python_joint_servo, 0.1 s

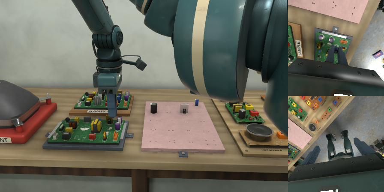R joints 131 20 -93 96 -50 97 -102, 351 -27 372, 0 0 -100, 0 -100 0, 110. L joints 21 127 -66 116 114 -42 -72, 198 549 77, 1 0 -100, -86 -51 -1, 12. Torso joints 332. Base. Camera -282 120 372, 78 52 -36, 55 -83 0
right.servo_j([2.290, 0.342, -1.616, 1.677, -0.873, 1.689, -1.778])
right.gripper.move(0.110)
left.servo_j([0.361, 2.222, -1.157, 2.029, 1.985, -0.739, -1.252])
left.gripper.move(0.012)
torso.move(0.332)
base.move(0.000, 0.000, 0.000)

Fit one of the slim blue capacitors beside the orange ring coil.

right.servo_j([2.290, 0.342, -1.616, 1.678, -0.874, 1.689, -1.778])
left.servo_j([0.353, 2.164, -1.229, 1.980, 1.954, -0.684, -1.281])
left.gripper.move(0.010)
